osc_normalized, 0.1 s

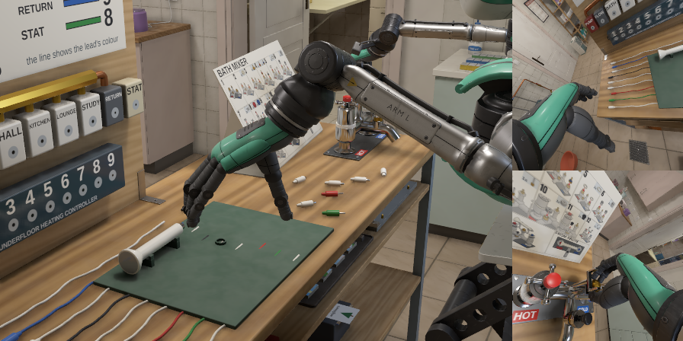R 556 -575 163, 2 -21 -98, 91 -41 10, 22, tips 14 27 125, 24 64 125, 6 65 125, -9 41 57, -22 40 52. L 312 494 273, 1 0 -100, -88 -47 -1, 96, tips 15 12 123, 21 -106 124, 4 -106 125, -13 -107 122, -28 -104 102. Base. Camera -101 1195 648, 45 -81 -36, -88 -48 0

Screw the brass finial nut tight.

[-0.005, 0.001, -0.001, 0.002, 0.006, 0.241, 0.47, 0.000, -0.007, 0.001, 0.000, 0.006, 0.000, 0.000, 0.010, 0.002, 0.000, 0.000, 0.000, 0.000, 0.000, 0.000, 0.000, 0.000, 0.000, 0.000, 0.000, 0.000, -1.00, 0.000, 0.000, 0.000, 0.000, 0.000, 0.000, 0.000, 0.000, 0.000, 0.000, 0.000, 0.000, 0.000, 0.000, 0.000, 0.000, 0.000, 0.000]
